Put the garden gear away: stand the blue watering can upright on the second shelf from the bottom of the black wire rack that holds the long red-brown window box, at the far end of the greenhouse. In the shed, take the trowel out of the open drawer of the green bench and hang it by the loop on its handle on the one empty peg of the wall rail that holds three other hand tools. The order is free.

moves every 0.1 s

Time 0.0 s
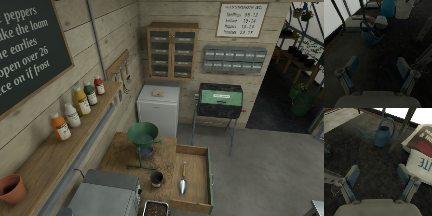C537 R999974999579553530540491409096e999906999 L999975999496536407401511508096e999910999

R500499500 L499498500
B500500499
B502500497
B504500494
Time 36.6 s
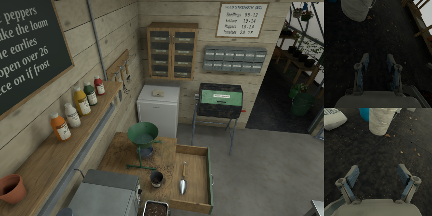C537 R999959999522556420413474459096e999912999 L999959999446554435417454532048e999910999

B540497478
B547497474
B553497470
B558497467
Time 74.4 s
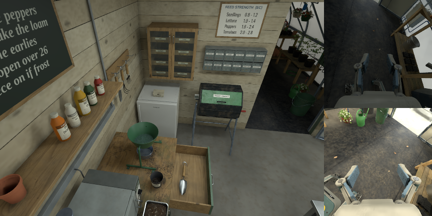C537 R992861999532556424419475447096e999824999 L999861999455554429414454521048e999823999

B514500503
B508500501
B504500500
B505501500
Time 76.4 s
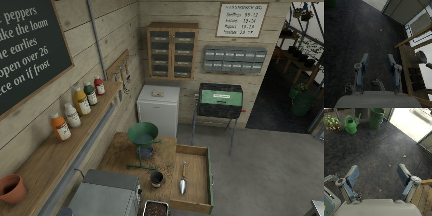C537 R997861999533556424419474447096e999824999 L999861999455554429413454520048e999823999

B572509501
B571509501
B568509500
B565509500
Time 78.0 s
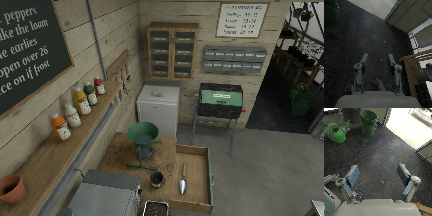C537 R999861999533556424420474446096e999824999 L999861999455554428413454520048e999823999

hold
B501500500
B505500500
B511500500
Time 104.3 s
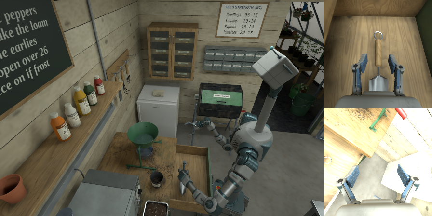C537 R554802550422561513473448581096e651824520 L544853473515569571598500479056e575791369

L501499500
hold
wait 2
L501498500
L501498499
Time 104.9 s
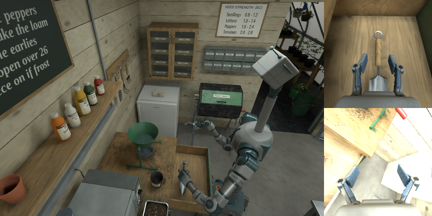C537 R554802550422561513473448581096e651824520 L544853473515569571598500479056e575791369

hold
hold
hold
L502507504
L503516507
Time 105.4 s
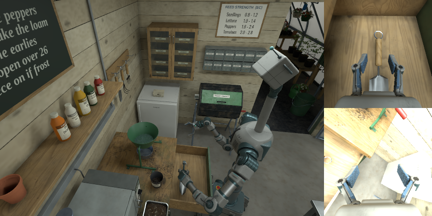C537 R554802550421561513473448581096e651824520 L544854473515569571598500479056e575792369

L503521507
L503522507
L503522507499499500500
L503522508
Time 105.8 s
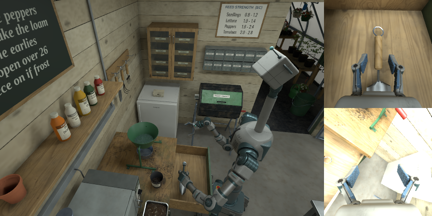C537 R554802550422561513473448581096e651824520 L545864476515569571598499480056e576797375

L502520507
L502517506
L502509503
L502502501
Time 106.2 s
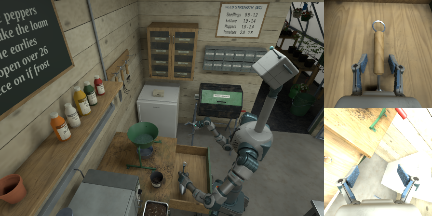C537 R554802550422561513473448581096e651824520 L545872479515569570598499480056e577801379

hold
L501499500500500501460
L500498501500500501460
L501498501500500500460
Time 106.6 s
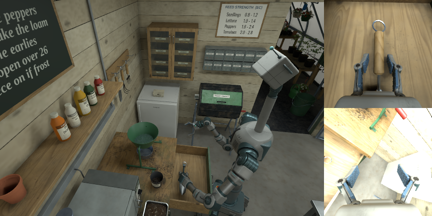C537 R554802550422561513473448581096e651824520 L545872479514570570598500480040e577801379

L501498501500500500460
L501499500500500500469
hold
hold
hold
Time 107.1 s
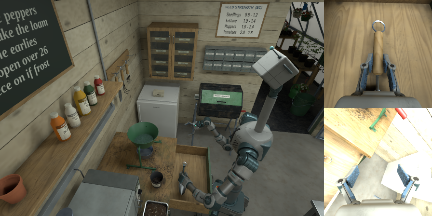C537 R554802550421561513473448581096e651824520 L545872479515569571598500480026e577801379

L501485500
L501470500
L501456501e488479486
L502449501
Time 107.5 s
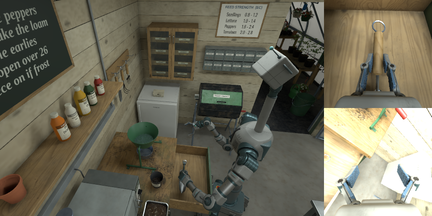C537 R554802550421561513473448581096e651824520 L545861479514570570598500480026e575795375

L501444501502499500500
L500445500504499499500
L499448497509497498500
L498453494513495497500
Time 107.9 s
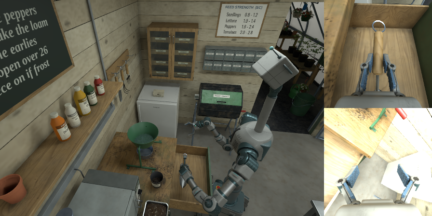C537 R554802550421561512473448581096e651824520 L544838478513565575599500483026e573786367

L498461493516494496500
L497466493517494497500
L496468494517493498500
L495467494517492498500
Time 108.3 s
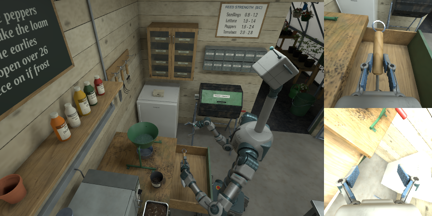C537 R554802550421561513473448581096e651824520 L543823475507544589600499493026e579784358

L495464496517492499500
L493463497516492500500
L493462498516491501500
L492461499516491502500
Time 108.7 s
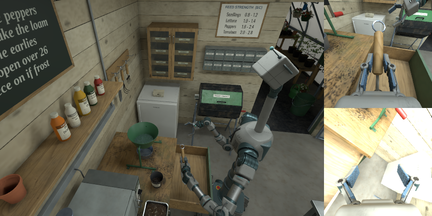C537 R554802550421561513473448581096e651824520 L539807473495521598600499505026e586786353

L492460500515490503500
L492460502515489502500
L491461504514488502500
L490462505514488503500
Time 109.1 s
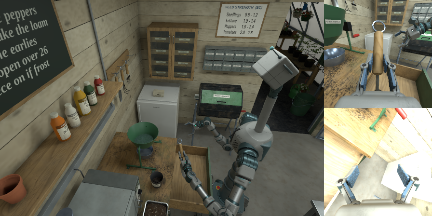C537 R554802550421561513473448581096e651824520 L535791473479499598598499521026e591792354

L490463507513487503500
L489465509512486503500
L488466511511485503500
L486468514510485503500
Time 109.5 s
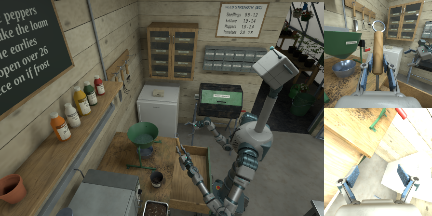C537 R554802550422561513473448581096e651824520 L529776476459480589591498541026e590797359

L485469518508484503500
L484471521507483503500e473501528
L484472523506483504500e475506537
L485472526505483504500e476509545
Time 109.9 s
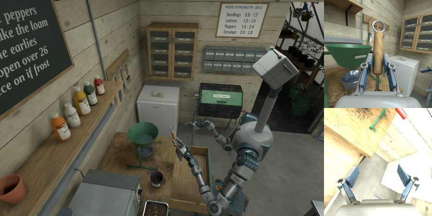C537 R554802550422561513473448581096e651824520 L521764485441468574579496562026e580798371

L486470528504483504500
L488470530503482504500
L492468531502482505500
L495467531502483506500
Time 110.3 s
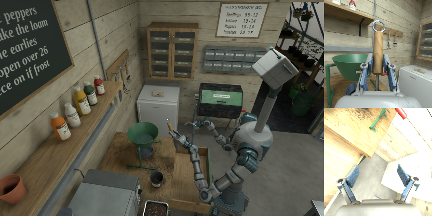C537 R554802550422561513473448581096e651824520 L515751497426460554560497580026e571801395

L499466530502483507500
L503465529502483507500
L509464528501483508500
L514463526501484508500
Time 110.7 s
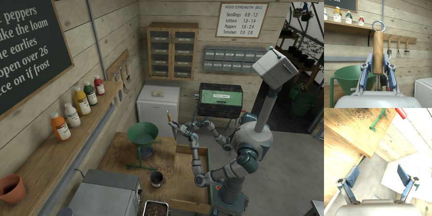C537 R554802550422561513473448581096e651824520 L514739508420452535541499591026e568800421

L518463524502485509500
L521463522502485510500
L523463521502485510500
L523464520502486509500
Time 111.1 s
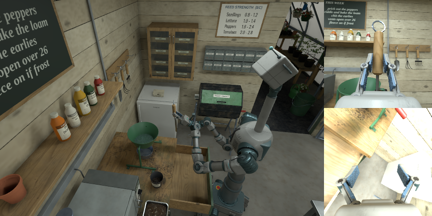C537 R554802550422561513473448581096e651824520 L523721520422439512515501599026e569793443

L519471516501488508500
L514479511501492506500
L507488504501496503500
hold
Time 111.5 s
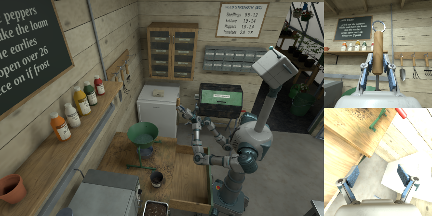C537 R555802550421561512473448581096e651824520 L529712526426432501502500600026e571786454

hold
hold
L501498498
L501498498
L501499497
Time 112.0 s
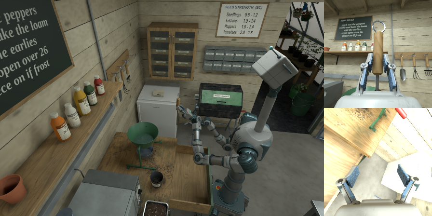C537 R555802550421561512473448581096e651824520 L529712525426432501502500600026e570786454

L500499496
hold
hold
hold
B501499500
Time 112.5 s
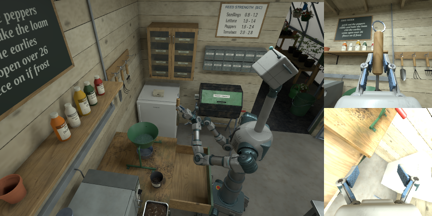C537 R554802550421561512473448581096e651824520 L529712525426432501502500600026e570787453

B503493499
B506483499
B509473499
B512465498
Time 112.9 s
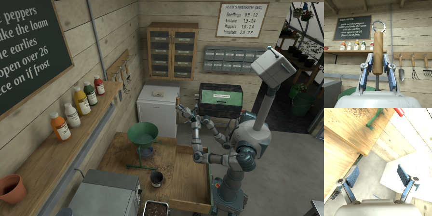C537 R555802557422561513473447581096e651824527 L528712531426433501502500600026e571787460

B514457497
B517450496
B519445496
B521441496
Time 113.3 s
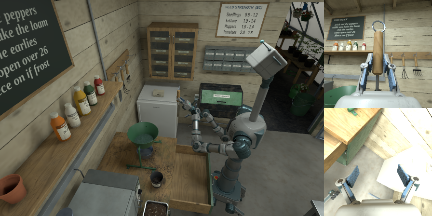C537 R558802584422561514474448581096e654824550 L532712559426432503503500600026e573786484

B522439496
B523437495
B523436495
B522435496
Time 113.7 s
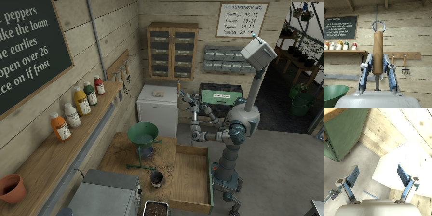C537 R562802615422561515475448582096e657824578 L535712590426432503505500600026e575787514

B521437496
B520441496
B519447496
B517453496
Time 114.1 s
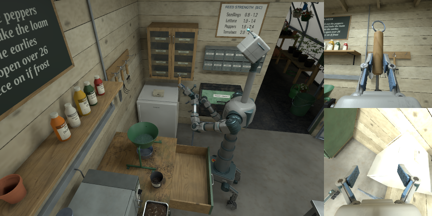C537 R566802643422561515476448582096e660824606 L539712619427432505506500600026e577787542

B515459497
B512467498
B508476498
B505485499
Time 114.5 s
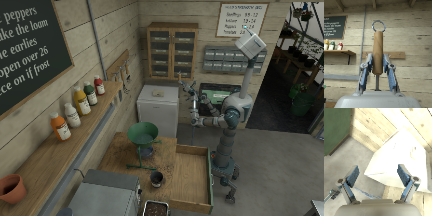C537 R568803657422561516476448582096e662824621 L541713634426432505506500600026e579787557

hold
B505500498
B513502495
B523503492
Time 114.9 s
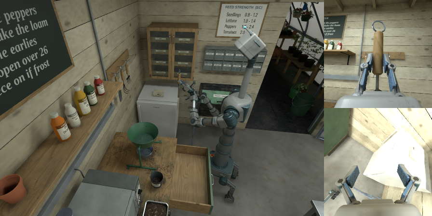C537 R567802658422560517477448582096e660824623 L540712634427432505507500600026e576787560

B532503489
B541504486
B549505484
B555506481
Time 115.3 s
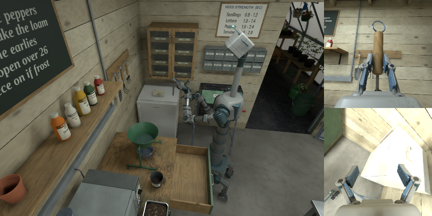C537 R552802670423561520481448583096e647824630 L524712648427432509512500599026e561787571

B560507479
B565507478
B568508477
B568508477
